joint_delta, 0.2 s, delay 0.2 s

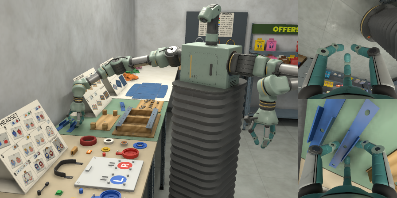R joints 54 72 -83 50 -103 65 18, 389 -714 5, 7 -12 -99, -52 84 -14, 47, tips 0 -31 147, 27 15 147, -28 16 146. L joints 105 87 -111 130 -125 103 -78, 314 410 188, 0 0 -100, 0 -100 0, 21, tips 0 19 146, 16 -9 147, -16 -9 147. Torso joints 434. Base. Camera 1463 741 702, -75 -60 -29, -63 78 1

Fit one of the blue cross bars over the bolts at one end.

R500499500499499499501491t500500500i493496500m506497500 L500499500500500500500501t500500501i500500500m500500500 B500500500
